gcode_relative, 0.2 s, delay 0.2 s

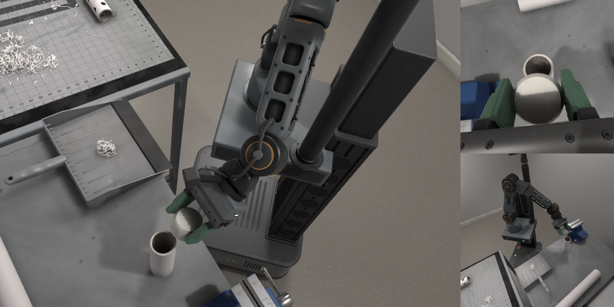R 183 493 194, 54 55 -63, 72 -70 0, 56. Camera 152 778 906, -2 -53 -84, -97 -21 15

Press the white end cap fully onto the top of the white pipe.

G91 G1 X8.6 Y9.0 Z-5.9 A0.0 B0.0 C0.0 S45.7
